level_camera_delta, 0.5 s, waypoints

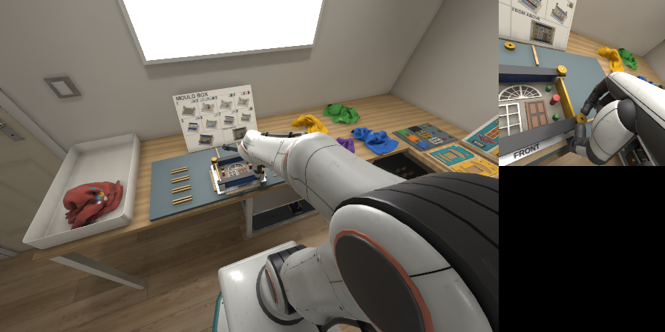R 57 587 509, 0 100 1, 43 -1 90, 7, tips 25 47 154, 25 88 156, 9 64 89, -14 61 80, -32 60 72. Base. Camera 669, 0 73 68, 100 0 0

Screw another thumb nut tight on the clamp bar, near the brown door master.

R497500498499596500493t501504498i500494498m500500501r500500501l501500500 B500500500
